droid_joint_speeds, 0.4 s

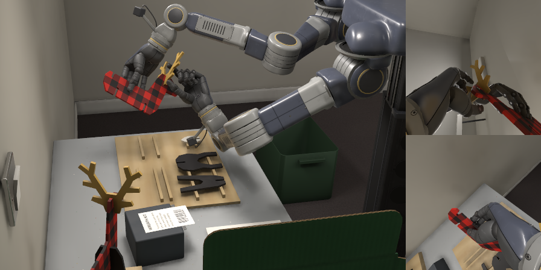R joints -51 88 74 61 -55 -72 53, 663 87 1085, 15 79 -59, 70 -51 -50, 0, tips 16 38 124, 24 54 125, 3 52 126, -12 50 121, -27 49 109. L joints 17 65 -119 78 -83 -86 39, 559 -2 1093, 69 27 67, -9 95 -29, 39, tips 15 -11 125, 15 -86 126, 6 -44 68, -10 -42 59, -22 -40 54. Torso joints 580. Base. Camera 385 1457 1662, 5 -89 -46, -100 -6 1

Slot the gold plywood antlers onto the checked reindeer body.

[0.00, 0.00, 0.00, 0.00, 0.00, 0.00, 0.00, 1.00, -0.002, 0.000, 0.002, 0.000, 0.000, 0.000, 0.000, 0.000, 0.000, 0.000, 0.000, 0.000, 0.003, -0.002, 0.000, 0.00, 0.00, 0.00, 0.00, 0.00, 0.00, 0.00, 0.44, 0.000, 0.006, 0.000, 0.000, -0.004, 0.000, 0.000, 0.002, 0.010, 0.000, 0.002, 0.008, 0.000, 0.002, 0.010, 0.000, 0.000, 0.000, 0.000]
